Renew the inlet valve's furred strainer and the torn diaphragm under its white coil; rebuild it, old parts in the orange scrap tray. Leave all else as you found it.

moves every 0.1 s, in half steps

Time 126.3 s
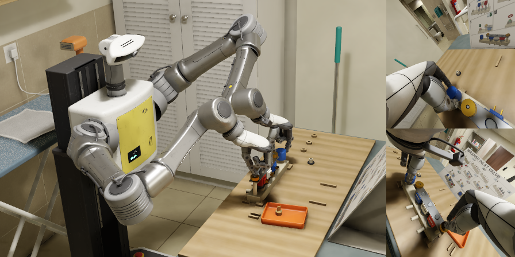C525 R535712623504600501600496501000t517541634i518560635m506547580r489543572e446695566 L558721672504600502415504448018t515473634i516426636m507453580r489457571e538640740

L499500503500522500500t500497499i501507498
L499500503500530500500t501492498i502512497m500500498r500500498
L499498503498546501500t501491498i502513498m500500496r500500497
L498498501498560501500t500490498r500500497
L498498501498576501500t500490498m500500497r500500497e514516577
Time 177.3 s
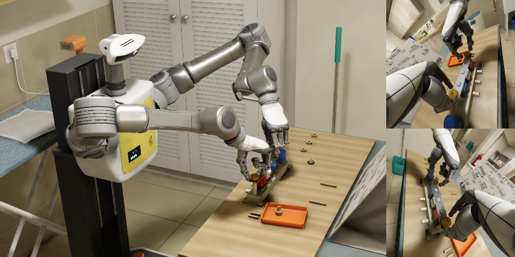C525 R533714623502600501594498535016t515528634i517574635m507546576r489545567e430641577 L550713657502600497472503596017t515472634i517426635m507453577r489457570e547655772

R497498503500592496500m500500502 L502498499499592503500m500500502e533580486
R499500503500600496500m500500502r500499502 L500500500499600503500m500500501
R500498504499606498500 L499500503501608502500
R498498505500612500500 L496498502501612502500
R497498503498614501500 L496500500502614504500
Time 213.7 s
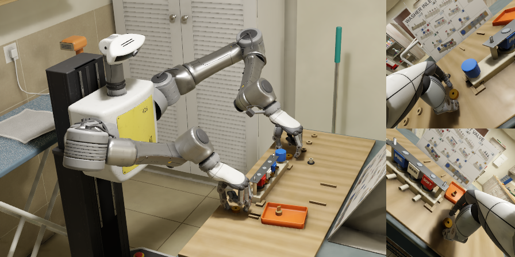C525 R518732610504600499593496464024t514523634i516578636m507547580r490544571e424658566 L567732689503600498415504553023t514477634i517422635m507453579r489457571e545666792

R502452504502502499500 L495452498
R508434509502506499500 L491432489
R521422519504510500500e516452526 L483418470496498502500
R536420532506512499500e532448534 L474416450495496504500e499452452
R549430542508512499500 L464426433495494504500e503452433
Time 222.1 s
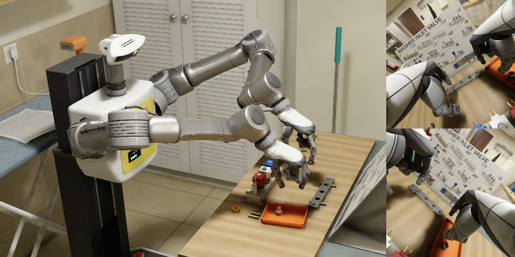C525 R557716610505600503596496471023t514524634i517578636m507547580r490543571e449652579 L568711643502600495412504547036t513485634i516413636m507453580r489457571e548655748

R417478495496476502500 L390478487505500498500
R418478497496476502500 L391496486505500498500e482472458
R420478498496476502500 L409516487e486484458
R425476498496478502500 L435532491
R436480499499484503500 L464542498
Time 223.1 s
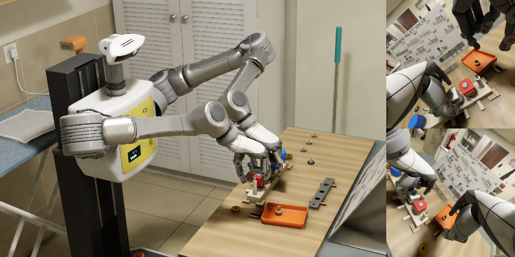C525 R530708608504600500600496496023t514524634i517578636m507547580r490543571e422649570 L543721639503600498412504547036t513485634i516413636m507453580r489457571e546654737

hold
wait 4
R500498504 L500498504
hold
R500498504
L501498502
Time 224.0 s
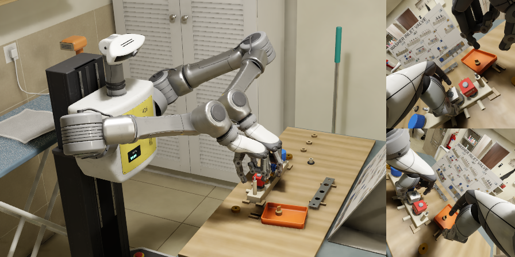C525 R530708608504600500600496496023t514524634i517578636m507547580r490543571e423649570 L543721639503600498412504547036t513485634i516413636m507453580r489457571e546654737

hold
L499498503i500502500
Lt501496500i500505500
hold
Li500505500
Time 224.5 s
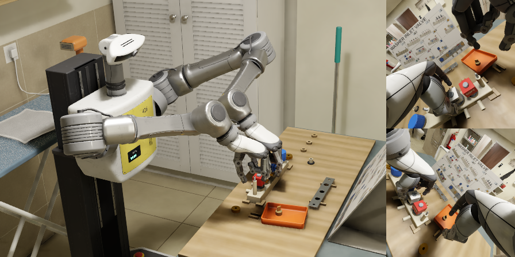C525 R531708608504600500600496496023t514524634i517578636m507547580r490543571e423649570 L543721639503600498412504547031t513482634i516417636m507453580r489457571e546654737

Lt501498500i500506500
Lt501498500
Lt501497501i500506500
Lt501496501i500506500
Lt499500500i500502500
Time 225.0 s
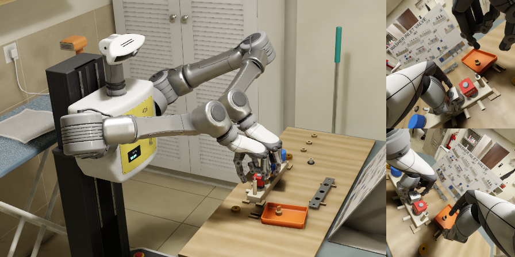C525 R531708608504600500600496496023t514524634i517578636m507547580r490543571e423649570 L543721639503600498412504547025t514480635i516424636m507453580r489457571e546654737

Lt500496499i500505499m500500499r500500499
Lt500493498i500508498m500500496r500500497
Lt500493499
Lt501491499i501508498m500500497r500500497
Lt500491499m500500497r500500497
Lt500491499m500500497r500500497
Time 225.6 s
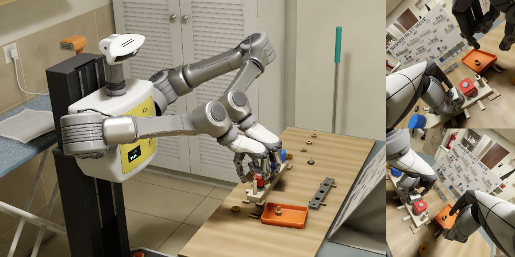C525 R531708608504600500600496496023t514524634i517578636m507547580r490543571e423649570 L543721639503600498412504547024t514479634i516425635m507453575r489457567e546654737

Rt500501500i499498500 L499496503t500492499m500500497r500500497
Rt501504500i500495500 L499486503t500492499m500500497r500499497
Ri500495500 L499472503
Rt501504500i500494500 L499462503t500492499m500499497r500499498
R500498504t501503500 L499458503e489476505
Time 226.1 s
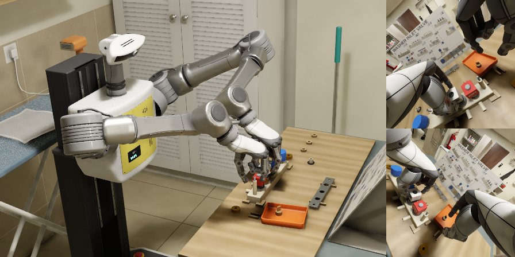C525 R531708608504600500600496496016t515528634i516573636m507547580r490543571e423649570 L543717639503600498412504547024t514479634i516425635m507452571r489455563e545652738

R504494514t500501500i500497499 L507458506t500492499r500499499
R508490527500502500500t500506499i501493498m500500498r500500498e523486514 L517462508t500492499
R515486548499506498500t500501500i499500500m500500501r500500501 L540472517500504500500t500492499
R521482567497508499500t500501500i500499500m500500501r500500501 L564482527500508500500t500491499
R529484586498510501500t500505499i501496499m500500498r500500499 L586494537500512500500t500491499
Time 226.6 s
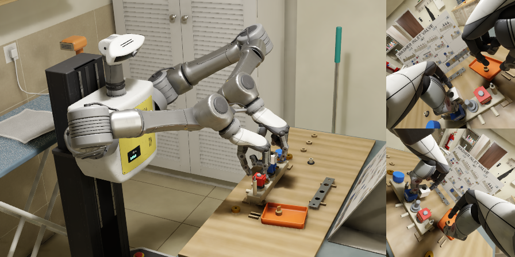C525 R533706616504600500600496493010t515531634i516569635m507546580r490543571e429646574 L551709642503600498413504549025t514479634i516425635m507452569r489455562e545649744

R533488595500512500500t500499500i500502500m500501500r499500500 L594504540500514500500t500492499
R532498593499512498500r500500501e576480545 L596510539499514498500t500492499e517528554
R527512586499512498500i499504501e575486546 L595514537499514498500t500492499e515528548
R520532566499510498500t500499501e565502535 L592518536499516498500t500492499e515532544
R512548543 L592526536499516498500t500492499e514538537
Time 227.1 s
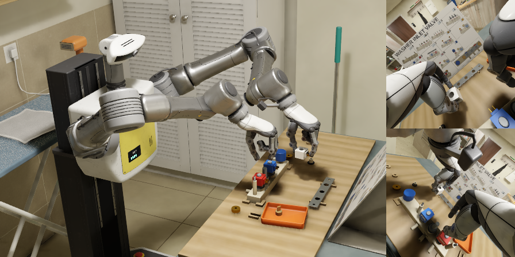C525 R541708638505600499598495482012t515530634i516571635m507547580r490543572e447642584 L576712651503600498420503560025t514479634i516425635m507452569r489455562e549656758

R504552518502502499500 L590534535499514498500t500491499e514540531
R498544505502502499500 L583542531499514498500t500491499e514542522
R497532499 L574550529498514501500t500492499e514542516
R498522501 L561558526498512501500t500492499e513542510
R498512501 L540556517t500492498
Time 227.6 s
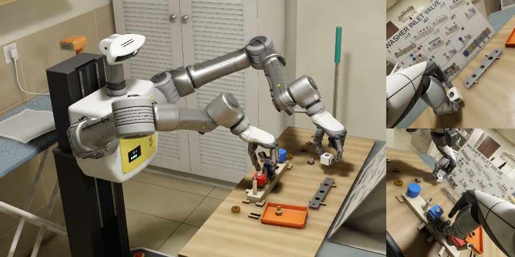C525 R542718640505600499598495481012t515531634i516571635m507547580r490543572e452647584 L597724659502600498429503570025t514479634i516425635m507452569r489455562e552666764

L519548509499502498500t500492498
L503534501t500492499
R496498500 L498522501t500492499i501507499
Lt500491499
Lt500491499
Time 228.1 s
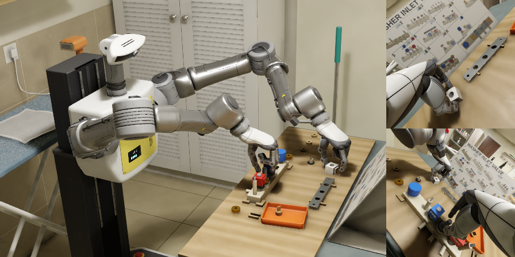C525 R542719641505600499598495481012t515531634i516571635m507547580r490543572e452647584 L600733660503600497429504571025t514479634i517425635m507452569r489455562e553671765

L497498499t500492499
Lt500492499i501508499
Lt500492499
Lt500492499
R497498499 Lt500492498
R497498497 Lt500492498
Lt499492498
Lt499492499
Lt499492499
Lt499492499
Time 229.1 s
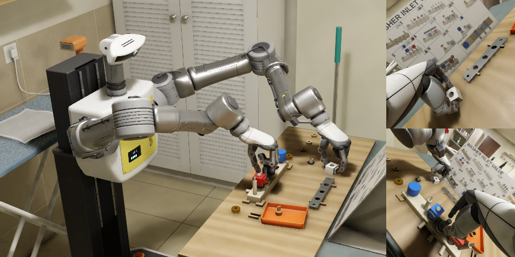C525 R542719640505600499598495481012t515531634i516571635m507547580r490543572e452647584 L600733660503600497429504571025t514479634i517425636m507452569r489455562e553671765

Rt501504500i500497500 Lt500496499i500504499
Rt501506500i500496500 Lt500500499i500499500
Ri500495500 Lt500501500
Rt501505500i501495500
Rt500500499i501495500 Lt500501500i500499500
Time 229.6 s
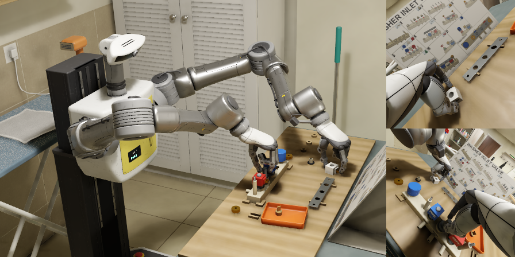C525 R542719640505600499598495481005t516536635i517565635m507547580r490543572e452647584 L600733660503600497429504571027t513481634i517423636m507452569r489455562e553671765

Ri501495500 Lt500501500
Ri500495500 Lt499504500i500495500m500500501
Rt500504499i500498499 Lt499507500i500490499m500501505r500501504
Rt501509498i501494497m500500498r500500498 Lt499505500m500501508r500501506
Rt501514497i502490496m500500496r500500497 Li500495500m500501507r500502507
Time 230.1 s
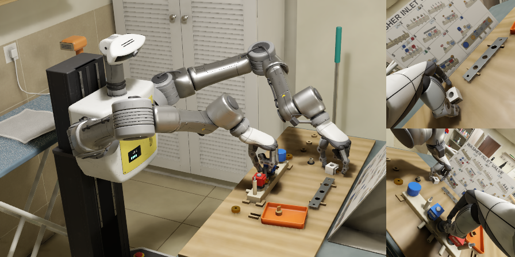C525 R542719640505600499598495481002t516536634i517562635m507548579r490544571e452647584 L600733660503600497429504571038t512487634i516413635m507453576r489456567e553671765

Rt501513496i502489496r500500497 Lt500499500m500500505r500501505
Rt501512496m500500497r500500497 Lm500500503
Rt501512496m500500497r500500497 Lr500500502
Rt501512497m500500497r500500497
Rt501512497m500500497r500500497 L498494501
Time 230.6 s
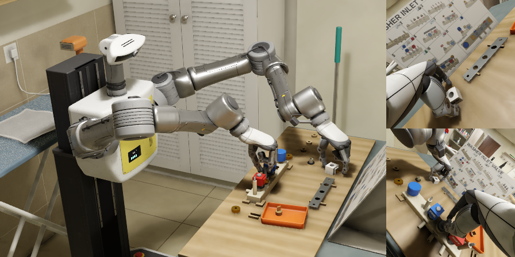C525 R542719640505600499598495481001t516537634i518562635m507548573r490544566e452647584 L600733660503600497429504571037t513486634i516413636m507453580r489457571e553671765

Rt501512497m500500497r500501497 L498484501
Rt501512496m500500497r500501497 L498468501
Rt501512496m500500497r500501497 L497450499
Rt501512496m500500497 L494430501
Rt501512496m500501498r499501498 L492410501e487454495
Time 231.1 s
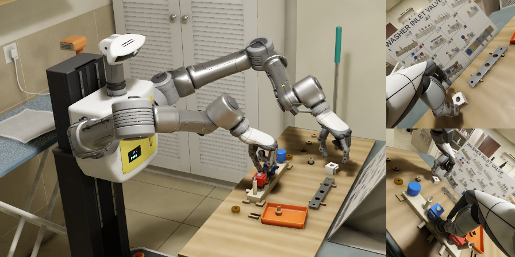C525 R542719640505600499598495481001t516537634i518562635m507548569r490545561e452647584 L599723660503600497429504571037t513486634i516413636m507453580r489457571e552667765

Rt501512496 L481406502e483450496
Rt501512496r500502499 L468410501500498500500
Rt501512496 L449432503
Rt501511497 L433458501500498500500
Rt501512497 L418490503
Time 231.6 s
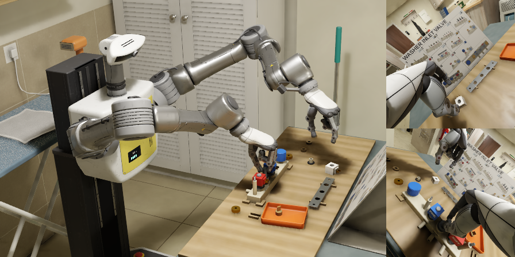C525 R542719640505600499598495481002t516537634i518562635m507549568r489547560e452647584 L588704660503600497428505569037t513486634i516413636m507453580r489457571e548656767

Rt501512497 L408514503500496500500
Rt501512496 L403530503e496494506
Rt501512496 L402538501501498502500
Rt501512496 L407536501501498502500
Rt501512496 L416528502
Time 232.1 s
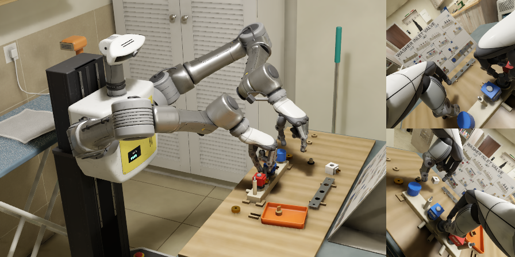C525 R542719640505600499598495481002t516537634i518562635m507549568r489547560e452647584 L564712661504600497426505567037t513486634i516413636m507453580r489457571e547655770

Rt501512496 L431516502
Rt501512496 L451504502
Rt501512496 L470498502503500501500
Rt501512496
Rt501512496
